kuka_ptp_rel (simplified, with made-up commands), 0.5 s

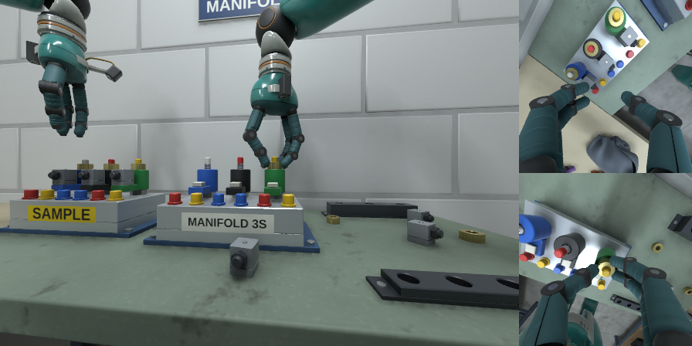R joints 151 40 -104 84 127 -79 128, 503 16 129, 0 1 -100, 46 -89 -1, 15, tips 0 -17 145, 12 13 146, -12 15 146. L joints 128 98 -73 96 -70 109 -110, 463 397 193, 1 0 -100, -77 -63 0, 45, tips 0 31 145, 12 -31 147, -12 -31 146. Torso joints 370. Base. Head 6 0. Camera 184 10 105, 99 10 0, 10 -99 0

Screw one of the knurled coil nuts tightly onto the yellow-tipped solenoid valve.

R: PTP_REL {A1 1.89, A2 -0.30, A3 -2.54, A4 0.50, A5 2.02, A6 1.56, A7 12.98}
R: GRIP(0.6)
R: SET_thumb({thumb_x 0.0, thumb_y 2.1, thumb_z -1.1})
R: SET_index({index_x 0.0, index_y -1.3, index_z -0.6})
R: SET_middle({middle_x 0.0, middle_y -2.5, middle_z -1.1})
L: PTP_REL {A1 0.14, A2 0.12, A3 0.11, A4 0.14, A5 0.07, A6 0.13, A7 0.10}
L: GRIP(45.4)
